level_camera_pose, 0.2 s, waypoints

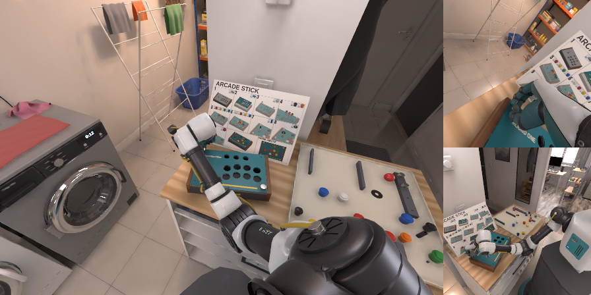R -72 535 554, -1 100 -1, -2 1 100, 12, tips 16 34 124, 25 60 125, 7 62 126, -10 40 60, -21 40 54. Base. Head -38 42. Camera 611, 1 69 73, 100 -2 0
R482634389499600499498501600012t500500500i500500500m500500500r500500500l500500500 B500500500 E500500

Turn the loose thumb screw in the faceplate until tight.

R482634388500600499545501589000t500513495i498493498m499489496r500501498l500500498
